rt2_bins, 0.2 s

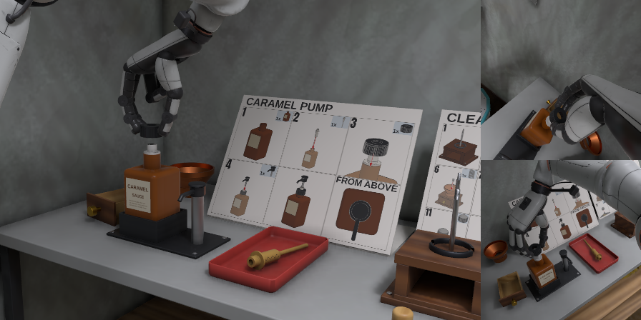R 599 23 228, 0 3 -100, 4 100 3, 35, tips 22 37 176, 34 93 178, 9 94 177, -14 61 79, -31 59 72. Camera -331 -547 400, 90 37 -22, 38 -92 2

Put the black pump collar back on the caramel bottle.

0 128 128 118 128 128 128 218 128 128 128 128 128 128 128 128 128 128 128 128 128 128 128
